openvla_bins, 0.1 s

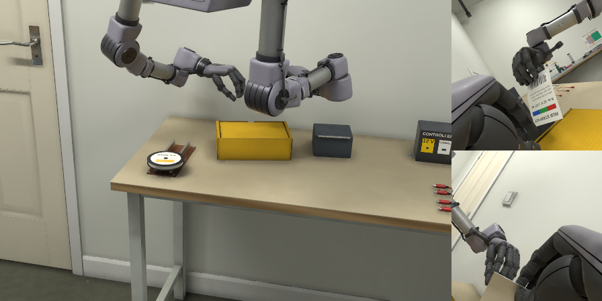R 163 -187 1869, -56 43 71, -36 -90 26, 0, tips 15 40 123, 21 52 124, 5 53 125, -11 51 121, -29 51 110. L 33 -182 1987, 49 87 2, -75 42 51, 7, tips 15 -36 125, 21 -58 125, 5 -57 125, -12 -58 122, -31 -59 110. Base. Camera 777, 3 -92 -40

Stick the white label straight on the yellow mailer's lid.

128 128 128 128 128 128 0 128 128 128 128 128 128 128 128 128 128 128 128 128 128 128 128 128 128 128 128 128 18 128 128 128 128 128 128 128 128 128 128 128 128 128 128 128 128 128 128
